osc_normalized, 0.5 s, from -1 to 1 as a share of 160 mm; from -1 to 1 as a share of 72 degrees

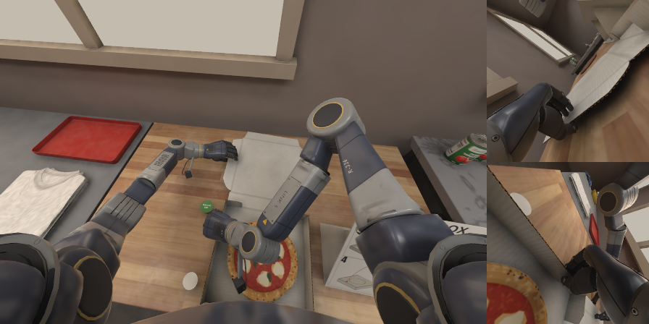R 271 79 58, 43 -1 -90, 14 99 6, 0, tips 15 40 124, 19 53 124, 3 52 125, -13 53 121, -28 50 110. L 569 48 34, 25 -61 -75, 12 79 -60, 20, tips 15 -23 125, 21 -61 125, 4 -56 126, -12 -58 122, -28 -58 109. Base. Head 0 54. Camera 107 1 649, 59 0 -81, 0 -100 0

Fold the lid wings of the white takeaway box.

[0.001, 0.010, -0.051, -0.023, 0.006, -0.002, 1.00, 0.000, 0.000, 0.000, 0.000, 0.000, 0.000, 0.000, 0.000, 0.000, 0.000, 0.000, 0.000, 0.000, 0.000, 0.000, 0.005, 0.012, -0.005, 0.021, -0.005, 0.000, 0.72, 0.001, -0.015, -0.002, 0.000, 0.038, 0.001, 0.000, -0.004, -0.004, 0.000, 0.039, 0.001, -0.005, 0.024, 0.000, 0.000, 0.000, 0.000, 0.000, 0.000]
